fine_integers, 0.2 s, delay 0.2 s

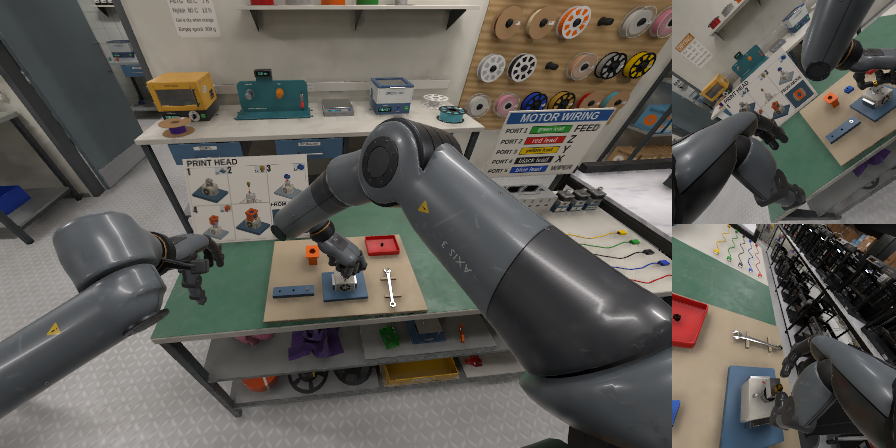R 562 -145 104, 0 0 -100, -65 -76 0, 12, tips 18 25 108, 25 62 109, 6 44 67, -13 41 59. L 482 158 263, 0 0 -100, -99 15 0, 69, tips 17 -4 124, 27 -89 125, 6 -90 125, -13 -40 66. Camera 132 -19 667, 73 -17 -66, -22 -98 0
56158,-14456,10436,-29441,10919,-56,1170,1793,2494,10820,2534,6225,10920,560,4403,6728,-1336,4136,5936,48230,15787,26278,-20424,23841,-2,6856,1720,-426,12379,2741,-8904,12491,560,-8960,12500,-1308,-3992,6646

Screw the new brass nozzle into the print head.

56316,-14314,10432,-29439,10900,-67,814,1679,2931,10821,2565,6400,10923,560,4329,7450,-1331,4065,6682,48221,15821,26270,-20433,23835,-4,6850,1720,-354,12377,2768,-8885,12492,560,-8993,12497,-1322,-4029,6618
